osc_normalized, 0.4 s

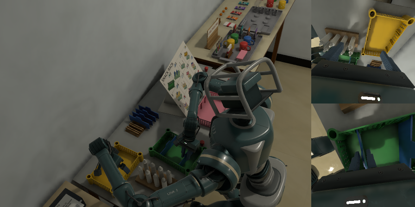R 275 41 47, 3 26 -97, 99 -11 0, 20. L 478 316 197, -3 -26 -97, 100 -8 -1, 110. Base. Camera -150 789 1291, 43 -57 -70, -85 -52 -10

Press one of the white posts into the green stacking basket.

[0.120, 0.187, 0.436, 0.138, -0.005, 0.050, 0.38, 0.000, 0.000, 0.000, 0.000, 0.000, 0.000, -1.00, 0.000, 0.000, 0.000]
